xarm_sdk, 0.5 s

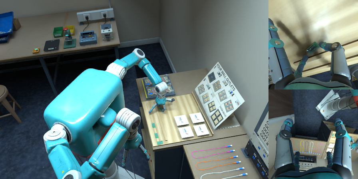R 382 -172 1314, 0 0 -100, 0 100 0, 126, tips 0 -73 123, 72 0 123, 0 72 123, -72 0 123. L 237 485 848, 0 -1 -100, 84 -54 0, 46, tips 0 29 123, 102 0 103, 0 -30 123, -98 0 106. Base. Camera 682 -598 2170, -38 62 -69, 88 47 -7
right.set_servo_cartesian([381.7, -172.1, 1314.2, -179.9, -0.2, -180.0])
right.set_gripper_position(850)
right.move_thumb(0.0, -72.6, 123.2)
right.move_index(72.4, 0.0, 123.3)
right.move_middle(0.0, 72.4, 123.3)
right.move_ring(-72.4, 0.0, 123.3)
left.set_servo_cartesian([237.3, 485.2, 848.4, 179.8, 0.3, 57.4])
left.set_gripper_position(310)
left.move_thumb(0.0, 29.4, 123.1)
left.move_index(101.7, 0.0, 103.0)
left.move_middle(0.0, -30.0, 123.1)
left.move_ring(-97.9, 0.0, 106.5)
base.move(0.0, 0.0, 0.0)

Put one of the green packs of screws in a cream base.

right.set_servo_cartesian([381.7, -172.2, 1314.2, -179.9, -0.2, -180.0])
left.set_servo_cartesian([237.1, 485.1, 846.8, 179.8, 0.2, 57.4])
left.set_gripper_position(235)
left.move_thumb(0.0, 23.5, 123.1)
left.move_index(96.7, 0.0, 108.0)
left.move_middle(0.0, -25.0, 123.1)
left.move_ring(-95.9, 0.0, 108.5)
base.move(0.0, 0.1, 0.0)
